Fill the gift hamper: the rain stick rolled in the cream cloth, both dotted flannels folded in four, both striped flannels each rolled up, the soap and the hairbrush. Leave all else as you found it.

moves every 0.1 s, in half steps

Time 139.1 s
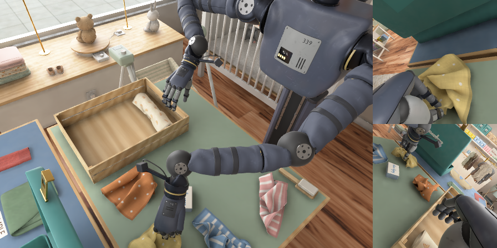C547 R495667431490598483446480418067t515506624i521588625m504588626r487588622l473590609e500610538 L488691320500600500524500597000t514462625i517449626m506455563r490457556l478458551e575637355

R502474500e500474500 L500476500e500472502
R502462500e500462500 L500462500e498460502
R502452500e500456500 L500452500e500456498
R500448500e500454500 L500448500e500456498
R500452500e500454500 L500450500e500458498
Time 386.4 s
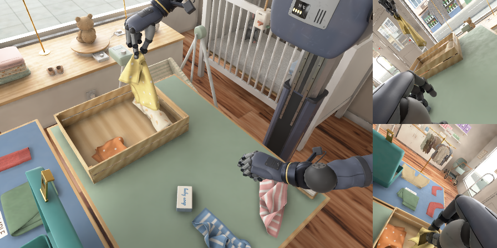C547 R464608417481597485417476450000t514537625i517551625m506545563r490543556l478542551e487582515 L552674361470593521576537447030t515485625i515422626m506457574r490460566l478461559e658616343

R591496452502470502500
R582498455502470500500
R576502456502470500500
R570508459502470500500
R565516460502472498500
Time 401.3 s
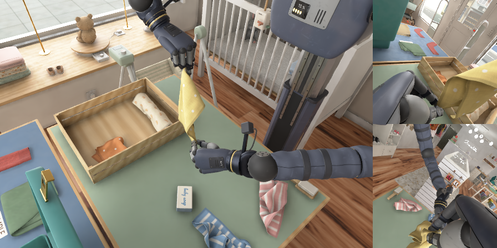C547 R501609401520597489573478435000t513538625i517551625m506545563r490543556l478542551e482582496 L510655372472546584594495533000t514460625i516447626m506455563r490457556l478459551e625618340

R488500514503516496500 L515468480471504493500e507438442
R488504514503518496500 L515466482468504495500e506438448
R488508512503518496500 L515464484468504495500
R490512513503518496500 L512462486470504495500
R490516513503518496500 L512462486471504493500
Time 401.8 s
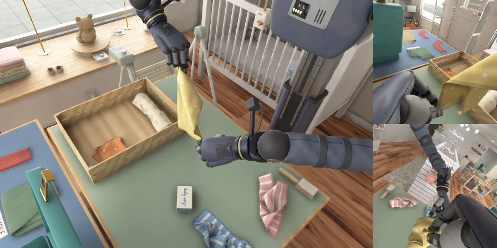C547 R498611405521597489559478422000t513538625i517551625m506545563r490543556l478542551e483581504 L515645366479571567595499531000t514460625i516447626m506455563r490457556l478459551e627604328

R490524513505520497500 L514460488471502493500
R490528513505520497500 L514458490468502495500
R490532511503520496500 L512456490468504495500
R490534511503520496500 L512456490470504495500
R490534511503520496500 L510458491472502495500
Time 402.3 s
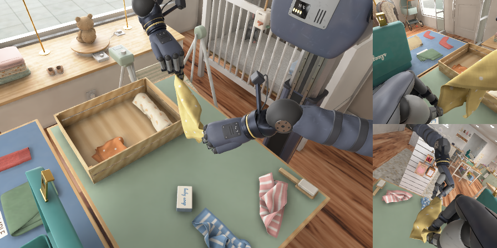C547 R495619408522597488543479412000t513538625i517551625m506545563r490543556l478542551e485582510 L518635363484588545596503529000t514460625i516447626m506455563r490457556l478459551e627596323

R490532509503518496500 L509464493476502496500
R495526505502516498500 L507470495481502495500
R497518504502512498500 L505480497487502496500
L502488498
R500502500 L502496498498500500500
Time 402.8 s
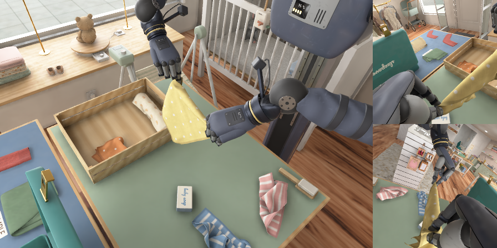C547 R494624409523596487533480408000t513538625i517551625m506545563r490543556l478542551e487582514 L520629361487593534596503527000t514460625i516447626m506455563r490457556l478459551e625591322

R500500500
L500500500
hold
R500502498 L500498502498500500500
R503508494500504500500e498496498 L500496502494500499500
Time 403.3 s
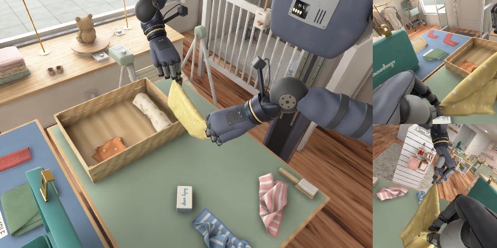C547 R494625409523596487533480408000t513538625i517551625m506545563r490543556l478542551e487582514 L520629361487594533596504527000t514460625i516447626m506455563r490457556l478459551e625591322

R508516491502508498500 L499490504488502498500
R510522487502510498500 L499484506482502497500
R515530482502512498500 L501482508478502496500
R513534480502514498500 L498480510474504496500
R516536478503516496500 L498478510472504495500
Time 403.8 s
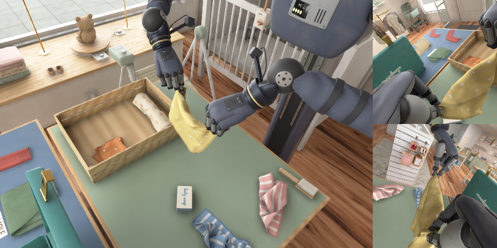C547 R497632405523596487522482404000t513538625i517551625m506545563r490543556l478542551e487584512 L519625362491598515597506524000t514459625i516447626m506455563r490457556l478459551e619589321

R516538478503516496500 L498476510470502495500e462474498
R516538478502518498500 L500476510470502495500
R516538476502518498500 L501476508473504493500
R518536477503516496500 L500478510473504493500
R516538478503516496500 L499478508470502495500
